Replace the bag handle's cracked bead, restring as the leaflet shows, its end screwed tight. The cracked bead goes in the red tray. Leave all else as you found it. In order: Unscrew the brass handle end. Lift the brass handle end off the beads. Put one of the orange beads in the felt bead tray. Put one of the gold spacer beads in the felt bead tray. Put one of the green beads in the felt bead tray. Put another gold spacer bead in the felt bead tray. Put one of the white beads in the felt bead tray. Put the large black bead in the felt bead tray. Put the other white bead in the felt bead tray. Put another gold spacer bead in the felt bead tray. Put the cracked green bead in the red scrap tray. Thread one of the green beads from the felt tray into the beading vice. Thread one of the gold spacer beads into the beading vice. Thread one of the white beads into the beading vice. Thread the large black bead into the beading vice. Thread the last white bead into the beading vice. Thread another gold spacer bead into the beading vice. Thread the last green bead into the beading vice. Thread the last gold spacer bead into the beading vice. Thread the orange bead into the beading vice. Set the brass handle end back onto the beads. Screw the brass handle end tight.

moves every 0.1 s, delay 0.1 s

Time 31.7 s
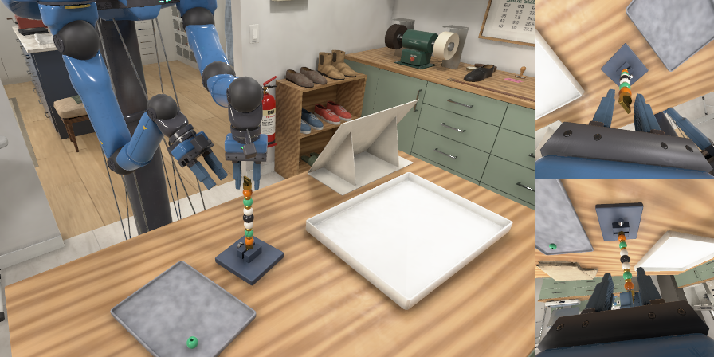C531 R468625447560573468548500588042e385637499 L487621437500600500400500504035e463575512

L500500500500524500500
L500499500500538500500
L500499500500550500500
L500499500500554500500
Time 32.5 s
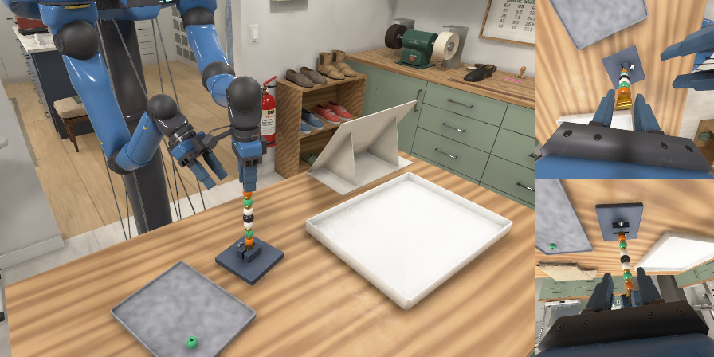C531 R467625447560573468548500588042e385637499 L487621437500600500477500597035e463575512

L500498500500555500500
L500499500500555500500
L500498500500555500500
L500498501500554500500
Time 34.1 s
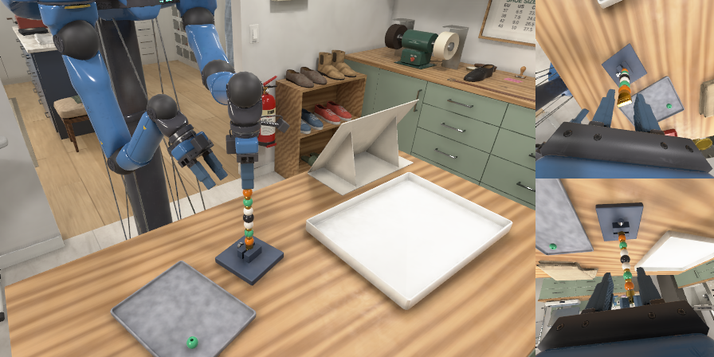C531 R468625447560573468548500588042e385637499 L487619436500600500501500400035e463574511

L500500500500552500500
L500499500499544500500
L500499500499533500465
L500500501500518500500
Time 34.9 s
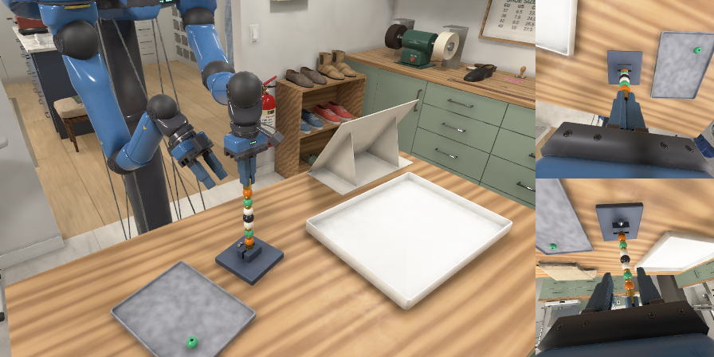C531 R467625447560573468548500588042e385637499 L487619436500600500427500432005e463574511

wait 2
L500499501500488499500
L500499501500475499500
L500499500500461500500
L500499500500450500500
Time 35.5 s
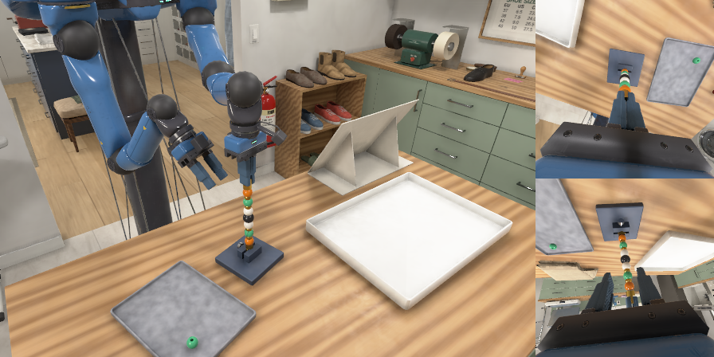C531 R468625447560573468548500588042e385637499 L487619436500600500441500420005e463575511

L500499500500446500500
L500499500500445500500
L500499500500445500500
L500499500500445500500
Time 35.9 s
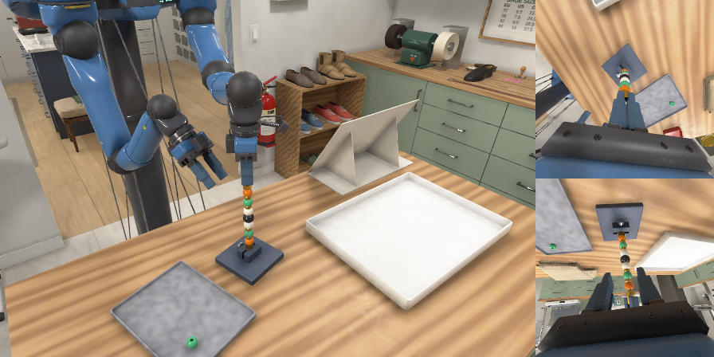C531 R467625447560573468548500588042e385637499 L487619437500600500516500401005e463574511

L500499500500445500500
L500499500500445500500
L500499500500445500500
L500499500500445500500
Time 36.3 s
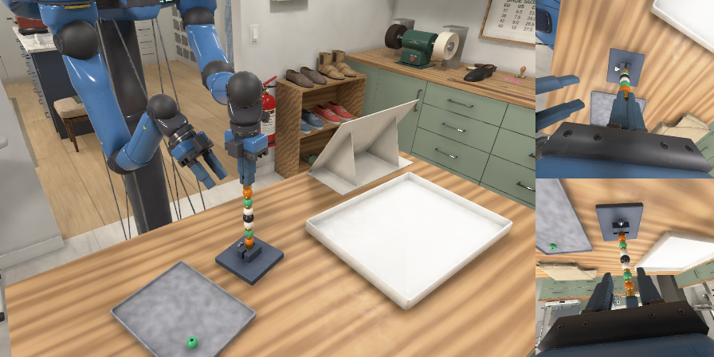C531 R467625447560573468548500588042e385637499 L487619437500600500584500446005e463574511

L500499500500445500500
L500499500500445500500
L500499500500445500500
L500499500500445500500
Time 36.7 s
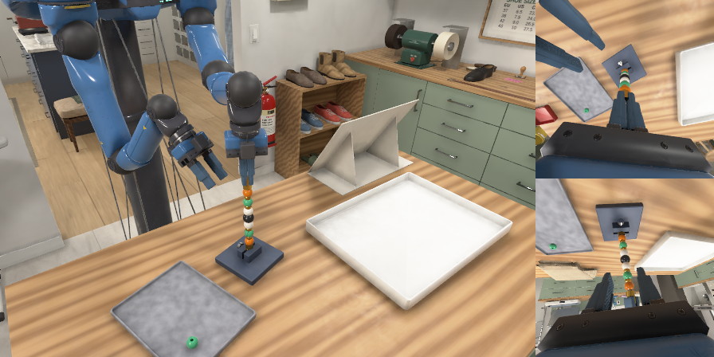C531 R467625447560573468548500588042e385637499 L487619437500600500596500528005e463574511

L500499500500445500500
L500499500500445500500
L500499500500445500500
L500499500500445500500
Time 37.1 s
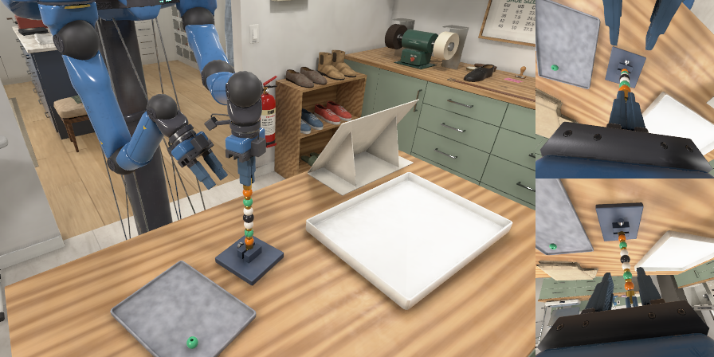C531 R467625447560573468548500588042e385637499 L487619437500600500543500590005e463574511

L500499500500445500500
L500499500500445500500
L500499500500445500500
L500499500500447500500
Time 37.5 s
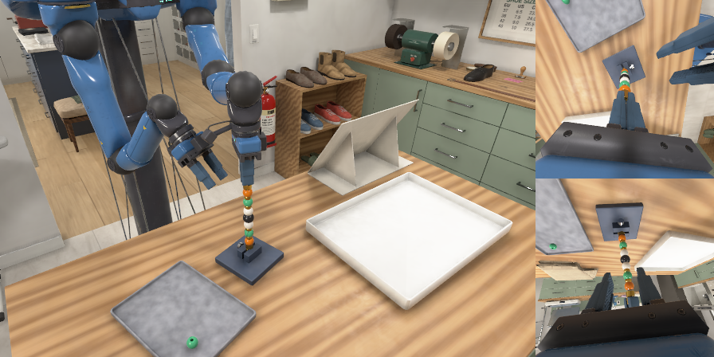C531 R467625447560573468548500588042e385637499 L487619437500600500461500592005e463574511

L500499501500456500500
L500498501500469500500
L500497500500483500500
L500497500
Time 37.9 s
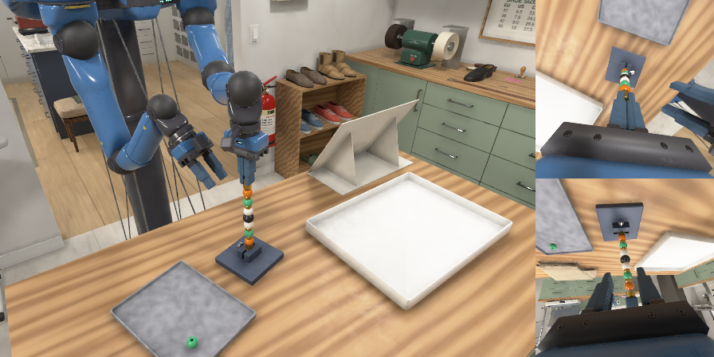C531 R468625447560573468548500588042e385637499 L487618437500600500413500549005e463574511

hold
hold
hold
L499494500
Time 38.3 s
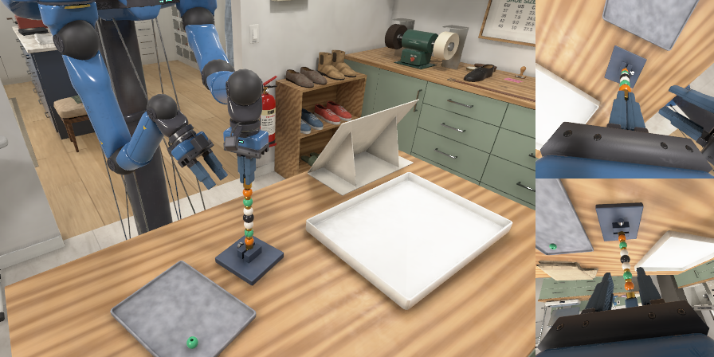C531 R467625447560573468548500588042e385637499 L487618437500600500411500545005e463574511

L500490501499502500500
L504492505496514501500
L509497510493528501500
L511499511490537501500
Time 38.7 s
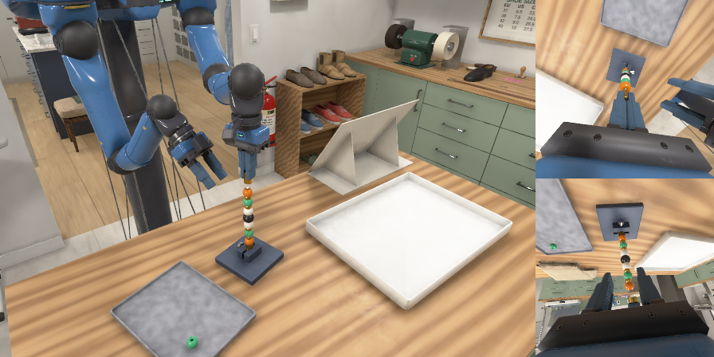C531 R467625447560573468548500588042e385637499 L488615438499600496419502558005e464577512

L512500512488540500500
L514502515487542498500
R501500499 L515504517486545496500
R509499495 L515506517484546493500
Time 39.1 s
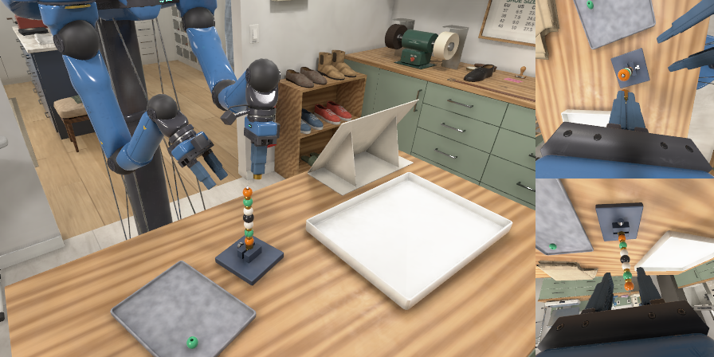C531 R468625447560573468548500588042e385637499 L494615444493598479468518593005e468591520

R519499490 L516507516483546491500
R527499484 L516508516482547489500
R533500481 L516509516481546486500
R532500482 L516509515480545484500
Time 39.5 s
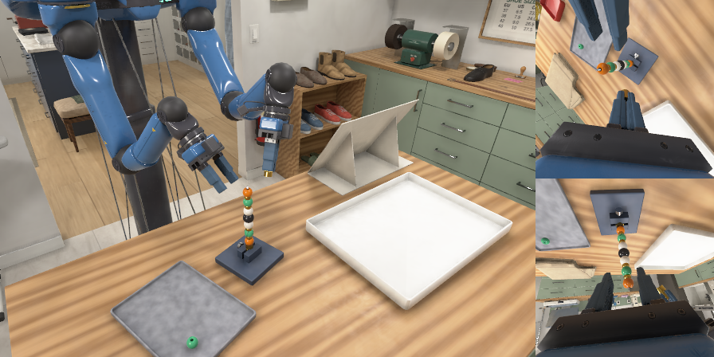C531 R477625442560573468548500588042e390635496 L501618451486591461539542582005e473604532

R528499485 L515509515480543482500
R520499490 L514508516479541480500
R512498494500500500476 L513507516479538479500
R505498497 L511506513479535479500
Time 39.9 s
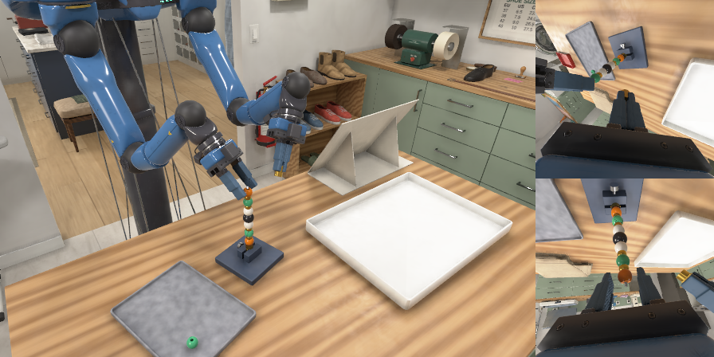C531 R488625436560573468548500588042e399630490 L508623458480581444588539525005e475614544

R502500499 L508505509480532479500
L507503507481528479500
L506502505483523481500
L503501503490514488500
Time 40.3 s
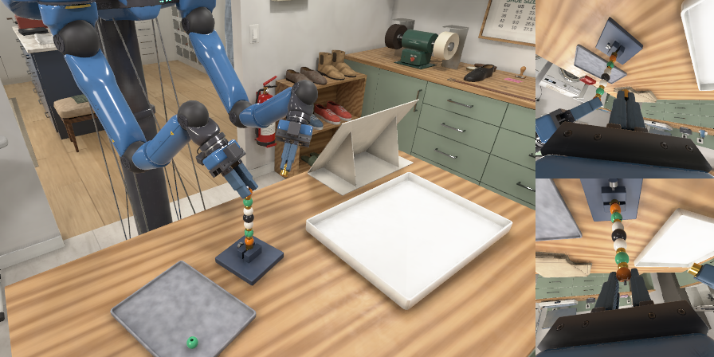C531 R489625435560573468548500588024e401630489 L512625462476569432596509474005e476619552

R500499500
R500499500500500500492 L500500501
L500500501500500500500
hold
R499499500
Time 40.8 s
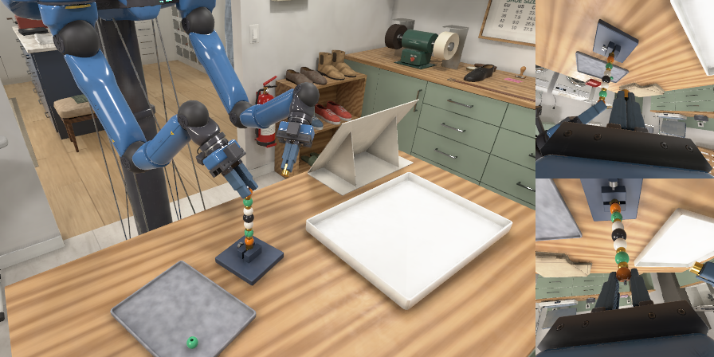C531 R489625435560574468548500588023e401630489 L512625463475567430594500466005e476620554

R499493500
R500486500
R500476500
R499472497
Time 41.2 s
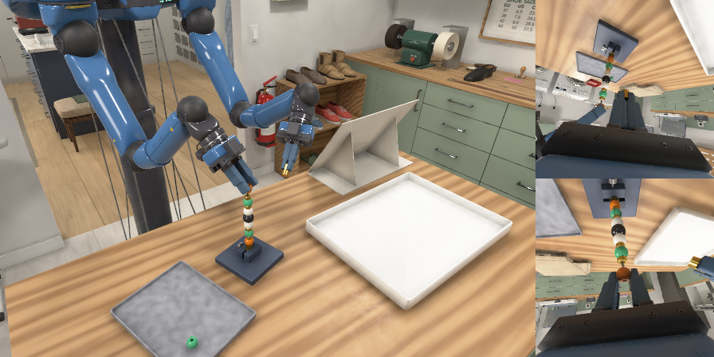C531 R489621435560573468548500588023e402629489 L512625463475567430594500466005e476620555

R494482482
R489499467
R487517463
R488530465
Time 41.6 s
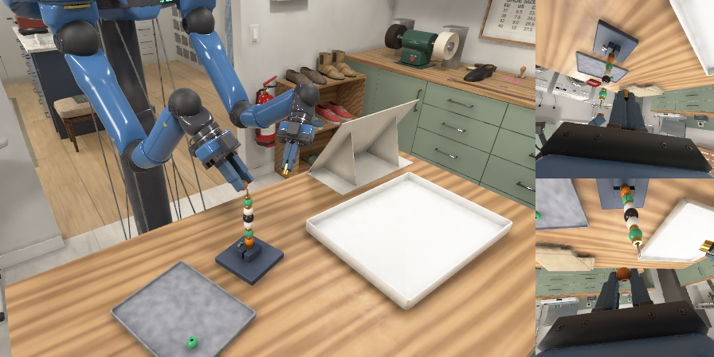C531 R486616425560574468548500588023e405625483 L512625463475567430594500466005e476620555

R489538470
R490540473
R491541474
R491541474
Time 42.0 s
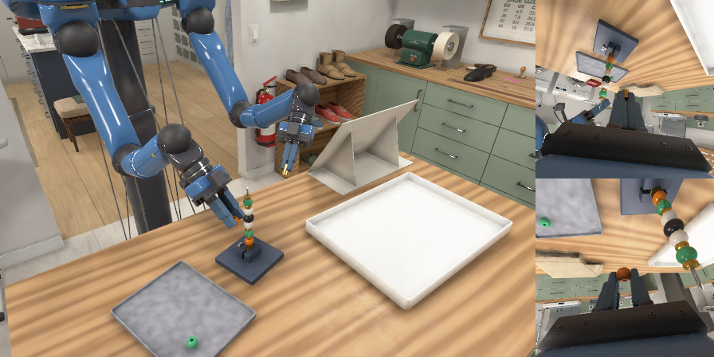C531 R482633412560574468547500588023e398628480 L512625463475567430594500466005e476620554

R491541474
R491541474
R491541474
R491541474
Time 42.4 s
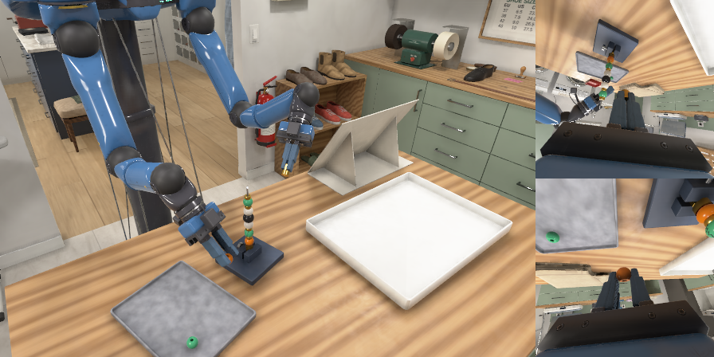C531 R478652400560574468548499588023e394628479 L512625463475567430594500466005e476620555

R492540477
R494539482
R496537489
R497533494
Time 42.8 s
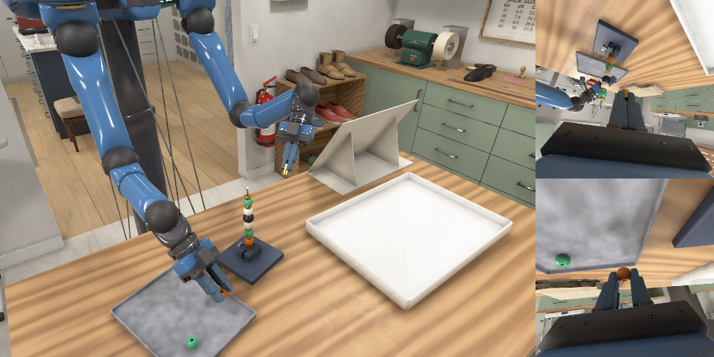C531 R475670390560574468548499588023e393627474 L512625463475567430594500466005e476620554

R499523498
R500512500499500500519
R500505501
R499502501
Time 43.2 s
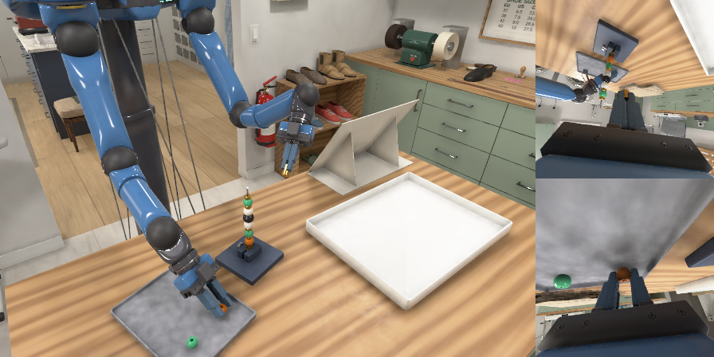C531 R475679389560573467548500588025e394626473 L512625463475567430594500466005e476620554

hold
R500500500
hold
hold
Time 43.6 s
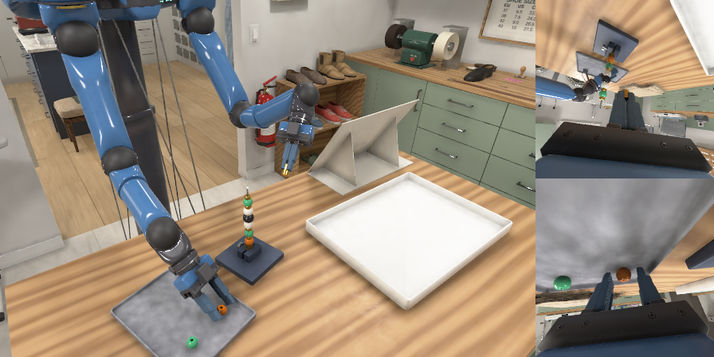C531 R475679389560573467548500588042e394626473 L512625463475567430594500466005e476620554

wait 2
R500485504
R500470509
R501463521
R502462533
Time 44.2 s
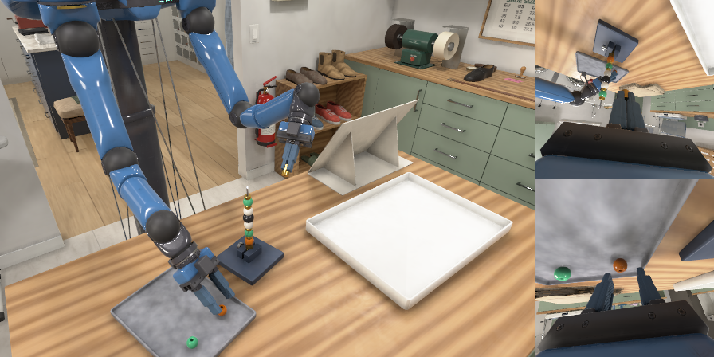C531 R475673391560573467548500588042e393627475 L512625463475567430594500466005e476620554

R502463540
R503464542
R503465542
R503465542
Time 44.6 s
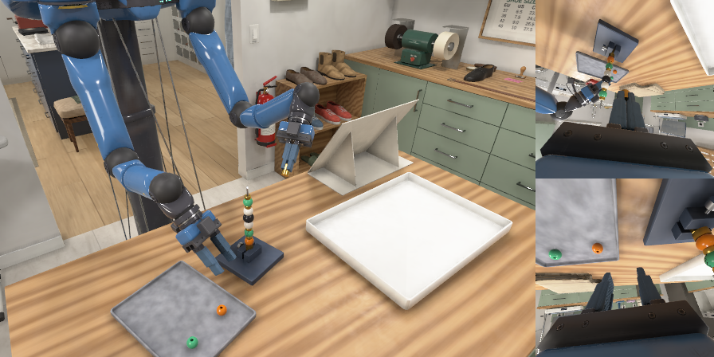C531 R476656407560573467548501588042e389632485 L512625463475567430594500466005e476620554

R503465541
R503465542
R504464542
R507466539
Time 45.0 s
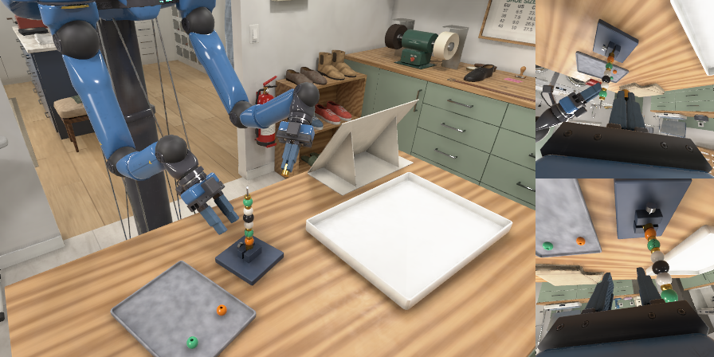C531 R476641426560573467548501588042e388635492 L512625463475567430594500466005e476620554

R519472525
R530480508
R527490497
R519497494501500500469
